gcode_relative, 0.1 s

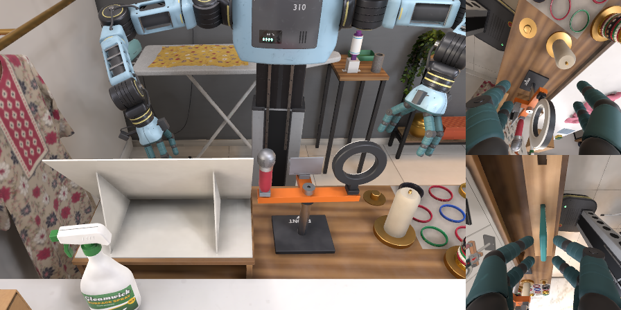R 399 -316 171, -4 34 -94, -99 -10 1, 28, tips 19 -22 131, 19 22 131, -19 22 131, -19 -22 131. L 414 305 286, 20 -28 -94, 81 59 0, 99, tips 19 58 131, 19 -57 131, -19 -58 131, -19 58 131. Base. Camera 1148 -25 780, -78 -11 -61, -12 99 -2

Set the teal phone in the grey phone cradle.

T1 G91 G1 X-0.2 Y3.4 Z-7.9 A0.0 B0.0 C0.0 S27.4
T2 G91 G1 X0.0 Y0.0 Z0.0 A0.0 B0.0 C0.0 S99.6
